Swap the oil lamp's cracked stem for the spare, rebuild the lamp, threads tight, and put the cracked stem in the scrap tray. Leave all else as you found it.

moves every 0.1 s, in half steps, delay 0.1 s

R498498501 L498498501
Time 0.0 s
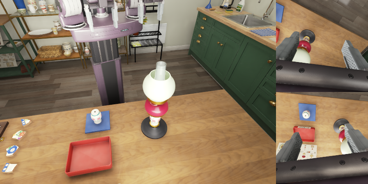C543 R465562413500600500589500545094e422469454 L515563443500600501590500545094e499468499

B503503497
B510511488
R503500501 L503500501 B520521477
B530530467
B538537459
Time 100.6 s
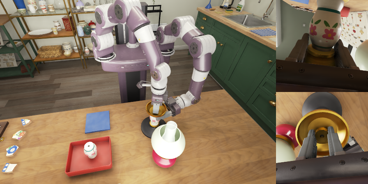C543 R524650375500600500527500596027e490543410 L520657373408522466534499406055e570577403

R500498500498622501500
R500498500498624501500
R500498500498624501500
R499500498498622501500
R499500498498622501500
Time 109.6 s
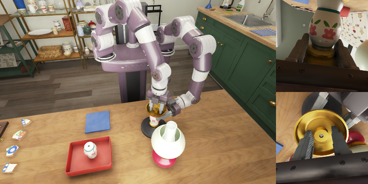C543 R524650374500600500595500467041e491543410 L520657373408522466534500406055e570577403

R499500503500388500500
R499500503500388500500
R499498503500388500500
R498498501500388500500
R498498501500388500500
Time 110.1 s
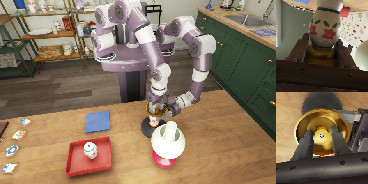C543 R524650374500600500577500564041e490543410 L520657373408522466534500406055e570577403

R497498503500388500500
R497498503500388500500
R499498503500388500500
R498498501500394500478
R499498503500428500500
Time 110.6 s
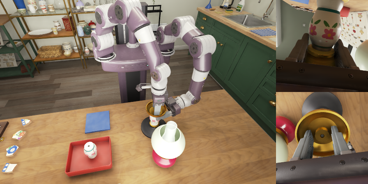C543 R524650374500600500486500599041e490543410 L520657373408522466534500406055e570577403

R500498500500464500500
hold
hold
R500498500499500498500
hold
hold
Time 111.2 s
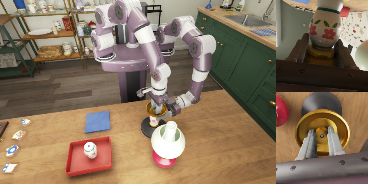C543 R524650375500600501452500588027e490543410 L520657373408522466534499406055e570577403

R500498500500544500500
R500498500498586501500
R500498500498604501500
R500498500500606500500
R500498500499606498500
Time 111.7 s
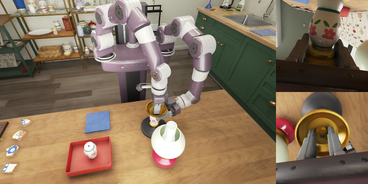C543 R524650375500600500507500600027e491543410 L520657373408522466534500406055e570577403

R500498500499606498500
R500498500498606501500
R500498500498606501500
R500498500497606499500
R500498500497606499500
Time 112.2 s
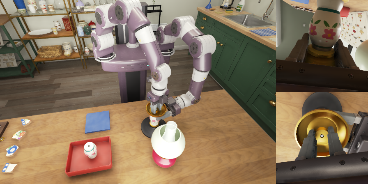C543 R524650375500600501585500552027e491543410 L520657373408522466534500406055e570577403

R500498500498606501500
R500498500498602501500
R500498500498584501500
R498498501498566501500
R498498501498556501500
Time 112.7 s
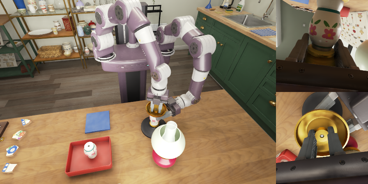C543 R524650375500600501596500471027e491543410 L520657373408522466534500406055e570577403

R498498501498554501500
R498498501498554501500
R498498501500552500500
R500498500500552500500
R500498500500552500500
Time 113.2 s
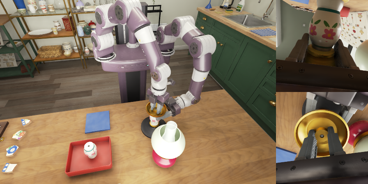C543 R524650375500600501571500429027e490543410 L520657373408522466534500406055e570577403

R498498501498554501500
R498498501498552501500
R498498501500540500500
R500498500500526500500
R500498500500520500500
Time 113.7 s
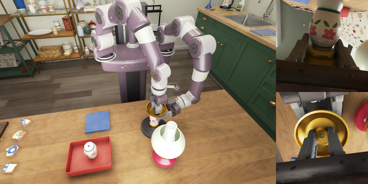C543 R524650375500600501537501407027e490543410 L520657373408522466535500406055e570577403

R500498500500518500500
R499498503500498500500
hold
hold
hold
